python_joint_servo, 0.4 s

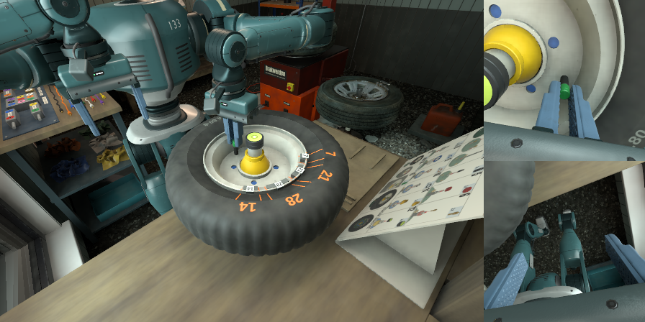R joints 106 49 -77 134 -64 100 -91, 282 -158 290, 0 0 -100, -1 -100 0, 90. L joints 94 27 -87 111 -85 93 -164, 385 57 201, 0 0 -100, -93 -37 0, 12. Torso joints 435. Base. Camera 780 -166 526, -64 39 -66, 56 83 -6
right.servo_j([1.857, 0.858, -1.339, 2.341, -1.115, 1.751, -1.585])
right.gripper.move(0.090)
left.servo_j([1.641, 0.478, -1.521, 1.942, -1.485, 1.622, -2.868])
left.gripper.move(0.012)
torso.move(0.435)
base.move(0.000, 0.000, 0.000)

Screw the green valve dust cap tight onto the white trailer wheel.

left.servo_j([1.642, 0.478, -1.521, 1.942, -1.485, 1.621, -2.851])
left.gripper.move(0.027)
